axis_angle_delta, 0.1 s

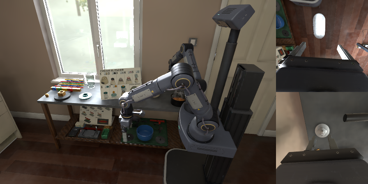R 247 -668 87, 0 0 -100, -13 99 0, 40. L 493 264 159, 0 0 -100, 0 100 0, 110. Base. Camera 300 935 811, 17 -86 -48, -98 -19 0

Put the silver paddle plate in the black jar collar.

right position: 0.0 0.0 -0.5
left position: 0.0 0.0 0.0; rotation: -0.69 -0.72 0.01 0.1
base: 0.0 0.0 0.0
